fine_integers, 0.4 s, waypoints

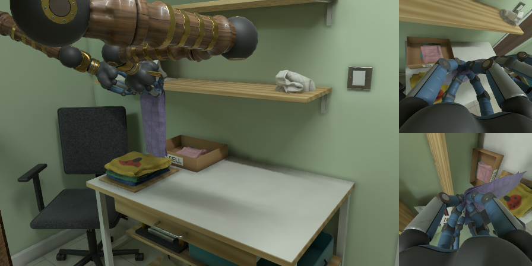R 689 124 423, 83 20 -52, -50 69 -52, 3, tips 0 -11 178, 13 2 178, 0 11 178, -10 -1 178. L 689 220 423, 75 -46 -47, 18 -55 82, 2, tips 0 11 177, 11 3 176, -3 -11 176, -12 -1 176. Base. Camera -253 -817 617, 76 59 -28, 61 -79 -4
68904,12362,42347,-9305,19168,-2482,264,0,-1084,17796,1293,168,17776,-27,1140,17815,-979,-129,17755,68883,22006,42340,20675,6906,8436,215,0,1120,17703,1075,252,17566,-261,-1055,17601,-1220,-57,17600,0,0,0

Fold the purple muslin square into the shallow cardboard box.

68878,12345,42366,-9297,19170,-2494,0,0,1104,16306,-1850,38,15504,30,-2119,15432,2103,48,15463,68762,22046,42404,20672,6902,8447,0,0,-801,16390,-1619,-43,15562,44,1742,15508,1524,21,15654,7079,3963,9
